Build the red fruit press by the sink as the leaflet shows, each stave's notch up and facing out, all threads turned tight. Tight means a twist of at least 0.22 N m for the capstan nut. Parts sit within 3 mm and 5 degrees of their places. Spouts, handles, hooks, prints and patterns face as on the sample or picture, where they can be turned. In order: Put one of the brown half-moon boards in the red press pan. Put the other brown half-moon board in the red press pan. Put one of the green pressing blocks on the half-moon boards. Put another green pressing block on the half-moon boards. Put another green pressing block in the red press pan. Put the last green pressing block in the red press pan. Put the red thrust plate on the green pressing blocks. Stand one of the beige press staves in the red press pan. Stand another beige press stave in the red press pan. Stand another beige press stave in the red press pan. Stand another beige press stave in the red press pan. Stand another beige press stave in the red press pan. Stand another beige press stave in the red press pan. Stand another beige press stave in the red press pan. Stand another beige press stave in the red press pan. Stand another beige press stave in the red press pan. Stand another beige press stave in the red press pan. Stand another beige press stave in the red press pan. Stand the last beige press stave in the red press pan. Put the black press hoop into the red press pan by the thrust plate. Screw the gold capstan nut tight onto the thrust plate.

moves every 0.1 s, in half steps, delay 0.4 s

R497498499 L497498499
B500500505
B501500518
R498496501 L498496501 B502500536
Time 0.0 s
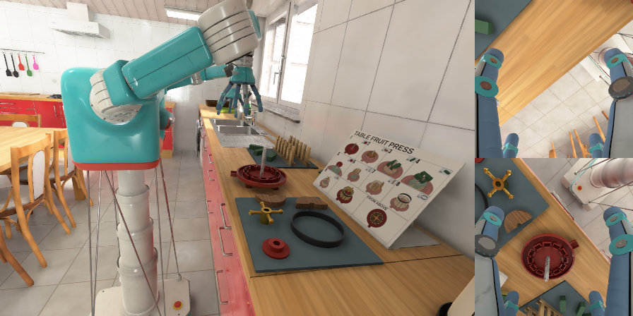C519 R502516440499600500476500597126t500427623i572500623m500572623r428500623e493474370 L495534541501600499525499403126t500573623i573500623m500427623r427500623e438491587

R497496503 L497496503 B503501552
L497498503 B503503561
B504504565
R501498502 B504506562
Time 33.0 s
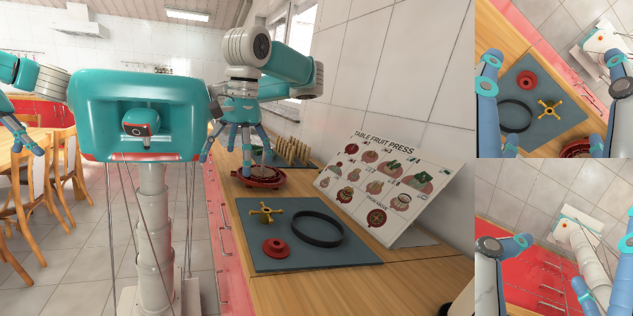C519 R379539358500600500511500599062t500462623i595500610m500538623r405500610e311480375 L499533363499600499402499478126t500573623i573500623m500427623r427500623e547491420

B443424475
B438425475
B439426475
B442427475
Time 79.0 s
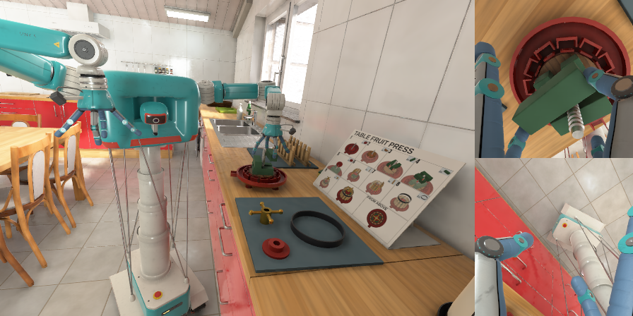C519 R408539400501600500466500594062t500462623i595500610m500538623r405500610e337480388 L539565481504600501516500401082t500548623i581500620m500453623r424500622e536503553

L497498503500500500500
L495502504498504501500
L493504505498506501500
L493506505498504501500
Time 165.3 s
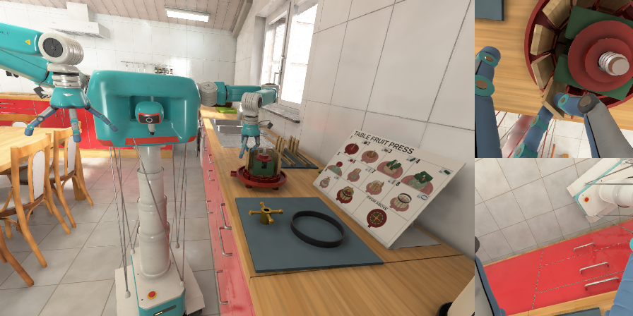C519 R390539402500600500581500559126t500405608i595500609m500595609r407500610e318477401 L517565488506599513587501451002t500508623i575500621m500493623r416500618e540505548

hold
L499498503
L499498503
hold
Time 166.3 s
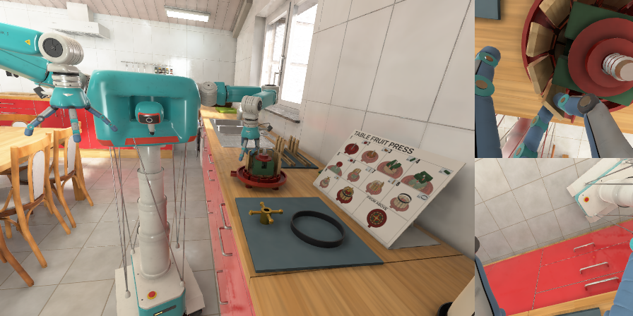C519 R390539401500600500581500559126t500405608i595500609m500595609r407500610e318477401 L517568488506599513587501451002t500508623i575500621m500493623r416500618e540507548

L501488502t500504499m500497499
L501470504t500511500i509500496m500489500r495500496
L503450508498504501500t500508500i514500492r491500494
L514434527496522501500i512500493r491500493
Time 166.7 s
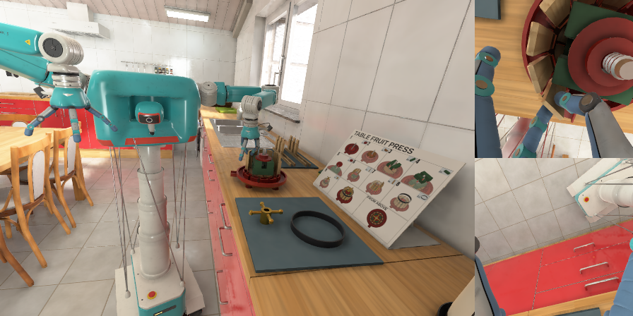C519 R390539401500600500581500559126t500405608i595500609m500595609r407500610e318477401 L517568488506599513587501451007t500511623i575500621m500490624r416500618e540507548

L529432549497540503500t500502500i511500492m500496500r492500494
L546452577496556506500i508500494r495500496
L557478596494566507500
L562492603496572506500i504500497r499500499
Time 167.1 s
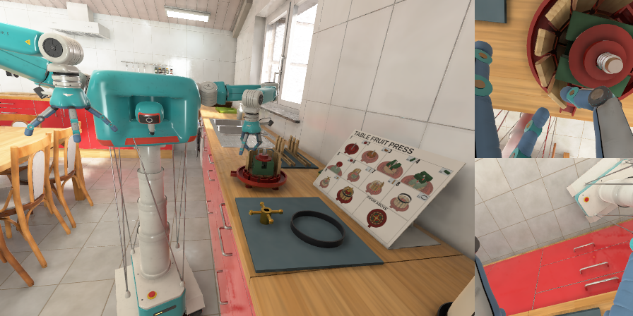C519 R390539401500600500581500559126t500405608i595500609m500595609r407500610e318477401 L518561489506599512586501448024t500520623i584500617m500482623r411500614e540503550

L559496597496574506500i503500498e409420583
L558498594496574508500e419444564
L557498592497574510500r498500498e434466548
L557498592499576509500e450482538
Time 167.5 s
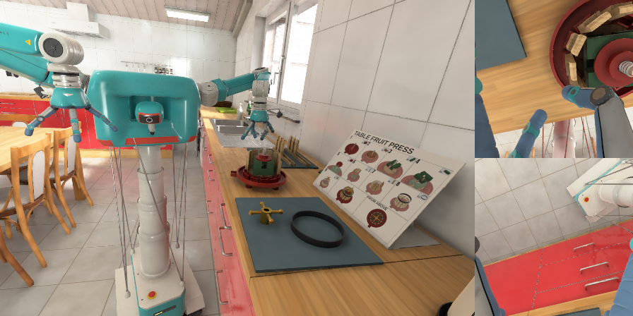C519 R390539402500600500581500559126t500405608i595500609m500595609r407500610e318477401 L528553506507600506557501418028t500521623i593500611m500480623r404500609e529486571

L558498594501578508500e464494530
L559500596503582509500e476500522
L560500599503584509500e487506516
L564500604503586509500
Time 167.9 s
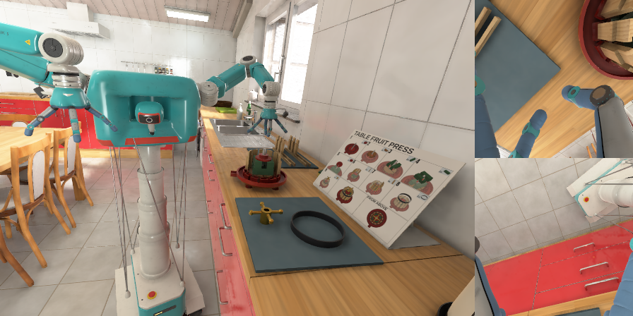C519 R390539402500600500581500559126t500405608i595500609m500595609r407500610e318477401 L541553526503600501507500400028t500521623i596500609m500480623r405500610e512473585

L567500605505586509500
L568500609509586507500
L564506604508582505500
L559516597508572505500
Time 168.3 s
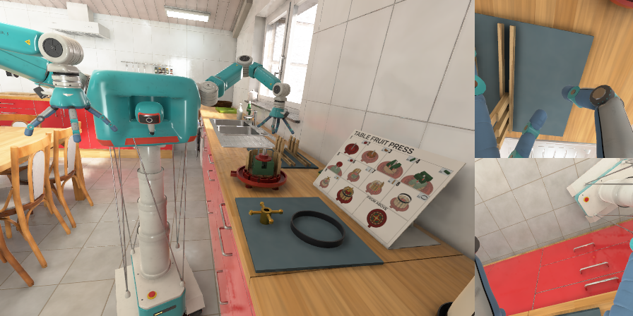C519 R390539402500600500581500559126t500405608i595500609m500595609r407500610e318477401 L554553546497600502450500414028t500521623i596500609m500480623r405500610e506473591

L547530576508558504500
L531546548505544502500
L515550524503528501500
L506546511502514499500
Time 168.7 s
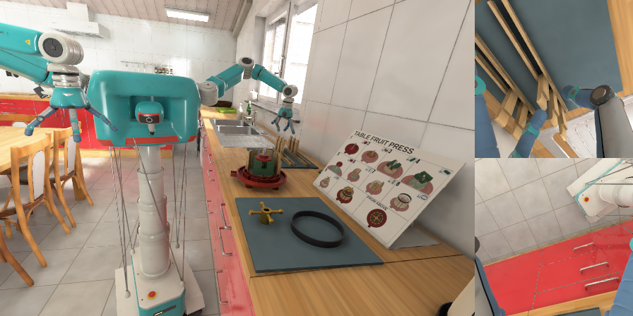C519 R390539402500600500581500559126t500405608i595500609m500595609r407500610e318477401 L568555569496599509410500457028t500521623i596500609m500479623r405500610e508475591

L500532504
L499512503
hold
hold
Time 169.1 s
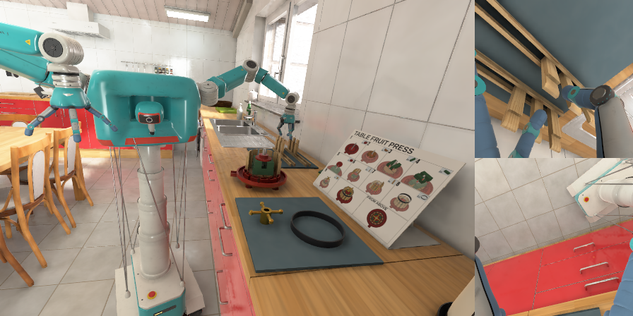C519 R390539402500600500581500559126t500405608i595500609m500595609r407500610e318477401 L575565578497599514401499484028t500521623i596500609m500479623r405500610e513479589

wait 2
L501508502500498500500t500495500m500505500r498500498
L501518502
L503522501t500495500m500506500
L503520501t500495500m500506500
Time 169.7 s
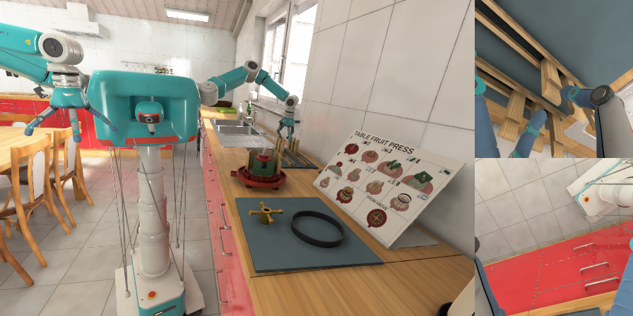C519 R390539402500600500581500559126t500405608i595500609m500595609r407500610e318477401 L575568578498599514401500485028t500521623i596500609m500479623r405500610e514480588

L500514500t500495500m500506500
L498508501t500495500m500506499
Lt500495500m500506499
Lt500495500m500506500
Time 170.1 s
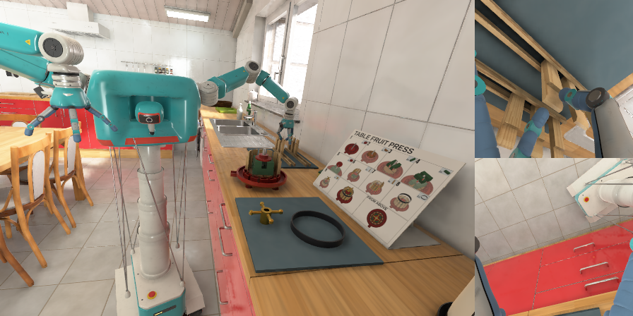C519 R390539402500600500581500559126t500405608i595500609m500595609r407500610e318477401 L575571579497599514401500484019t500516623i596500609m500484624r405500610e516480587

Lt500495500m500505500
Lt500496498m500506497r499500499
Lt500491493i497500502m500515489r501500501
L500496500t500485489i495500504m500523482r503500503
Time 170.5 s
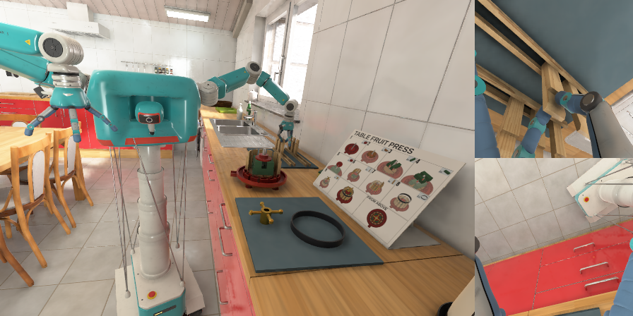C519 R390539402500600500581500559126t500405608i595500609m500595609r407500610e318477401 L575574579498599514401500484007t500510623i596500609m500490623r405500610e517481586

L499476498t500484489i495500504m500523483r505500504e489500510
L498452494500498500500i495500504r506500505
L491434482500490500500i495500504m500522485r506500504
L484426463500482500500i494500504r505500503
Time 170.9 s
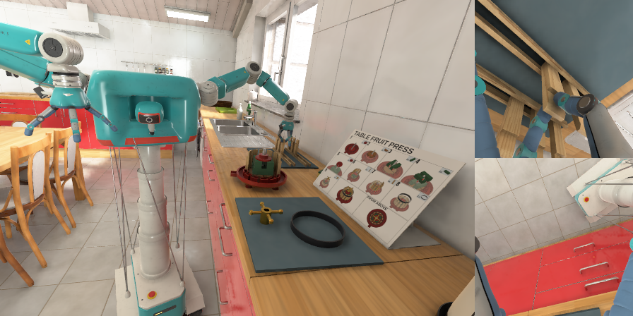C519 R390539402500600500581500559126t500405608i595500609m500595609r407500610e318477401 L575573579498599514401500484004t500509623i595500609m500492623r406500611e517481586

L474432431500474500500i494500504
L466446404500468500500i494500504
L460458387500462500500i494500503r498500499
L459466383500460500500i494500503
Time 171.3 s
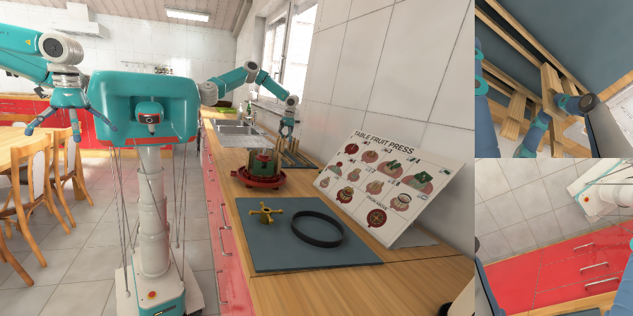C519 R390539402500600500581500559126t500405608i595500609m500595609r407500610e318478401 L574565577497599514402500481002t500508622i589500614m500493622r412500615e514480589

L458470381500458500500
L458470381498456501500i495500502
L456468382497454499500
L456468382499454498500
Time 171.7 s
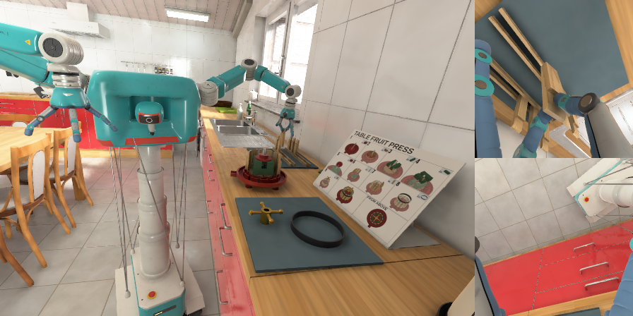C519 R390539402500600500581500559126t500405608i595500609m500595609r407500610e318478401 L567553558495599513409500459002t500508622i583500619m500493622r418500620e512477588

L456468382500454500500
L458468381498452501500
L458468381500454500500
L458468381500454500500
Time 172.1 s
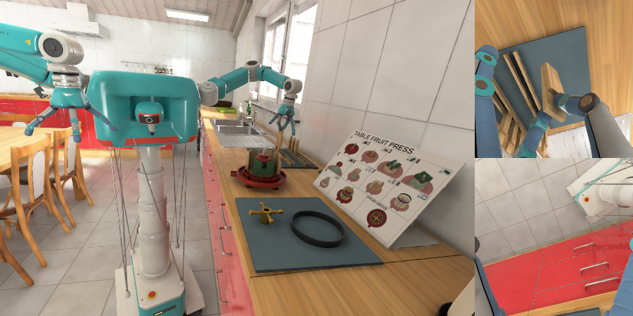C519 R390539402500600500581500559126t500405608i595500609m500595609r407500610e318478401 L558547533491599510426500433002t500508622i577500621m500493622r416500618e518479583

L456468382500456500500e543524416
L456468382500458500500e536516408
L456468382499460498500e530518403
L458478387500462500500e523518400
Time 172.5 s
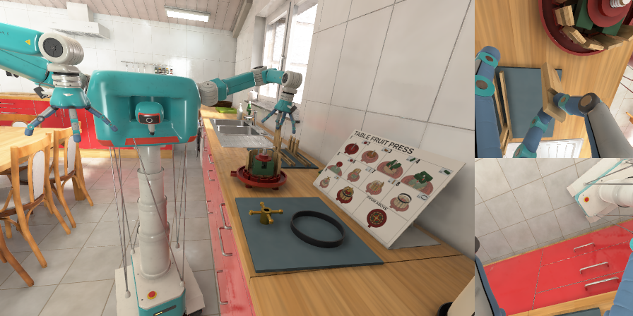C519 R390539402500600500581500559126t500405608i595500609m500595609r407500610e318478401 L549540507488599507452500412002t500508622i576500621m500493622r416500618e529486571

L465500404498468501500
L473524427497476499500
L481542454499484498500
L488554474500490500500
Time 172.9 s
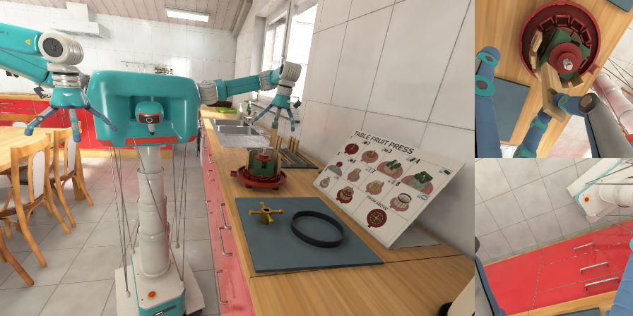C519 R390539401500600500581500559126t500405608i595500609m500595609r407500610e318477401 L539534481487599503481501402002t500508622i576500621m500493622r416500618e537491551

L494562489
L499564496
L498564501
L499562503
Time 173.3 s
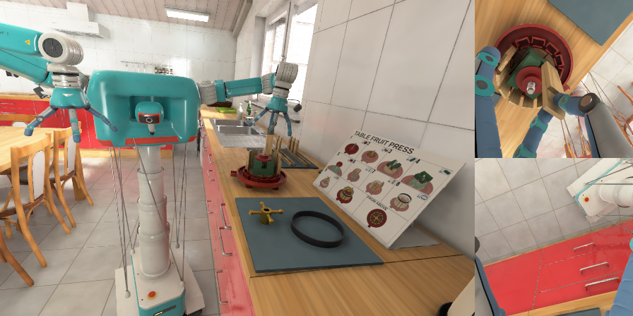C519 R390539401500600500581500559126t500405608i595500609m500595609r407500610e318477401 L533538465486599500499500400002t500508622i576500621m500493622r416500618e540494537

L499554503
L501540502
L499522503
L499506503
